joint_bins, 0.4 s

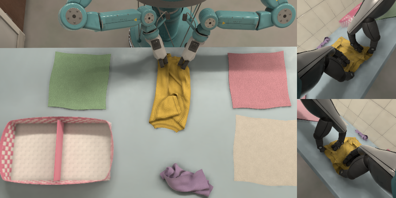R joints 90 30 -116 132 17 -73 109, 397 -37 801, 2 17 -98, 96 25 7, 23, tips 15 28 124, 21 65 125, 4 66 125. L joints 61 39 -85 132 17 -74 77, 403 50 801, 1 -17 -99, -94 32 -7, 29, tips 15 -24 124, 21 -69 125, 4 -69 125. Torso joints 240. Base. Camera 881 -91 2042, -23 -1 -97, -1 100 0

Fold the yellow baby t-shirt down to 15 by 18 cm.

126 128 127 127 126 129 128 60 128 128 128 128 128 128 128 128 128 127 127 127 126 126 129 128 79 128 128 128 128 128 128 128 128 128 128 128 128 128
